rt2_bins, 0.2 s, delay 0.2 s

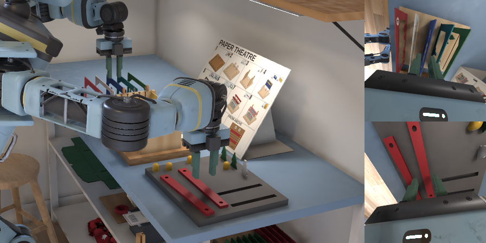R 523 -361 850, -1 0 -100, 100 10 -1, 38. L 471 280 928, -1 0 -100, 100 7 -1, 22. Base. Camera -74 -1633 1535, 36 86 -36, 93 -37 3

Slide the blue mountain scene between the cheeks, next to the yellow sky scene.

0 128 128 128 128 128 128 166 128 129 117 128 128 128 211 128 128 128
